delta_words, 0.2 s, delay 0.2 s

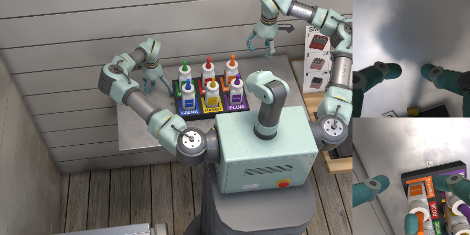R 315 1260 1229, -1 100 1, -60 0 -80, 60, tips 0 -38 146, 33 19 146, -33 19 146. L -128 1466 1208, 0 100 0, -16 0 99, 68, tips 0 22 146, 19 -11 146, -71 -41 146. Base. Camera 1497, -2 81 58, 100 2 0

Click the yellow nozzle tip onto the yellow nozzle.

R open 1t500499500i500500500m500500500 L down 3 open 1t500501500i500500500m500500500 B500500500
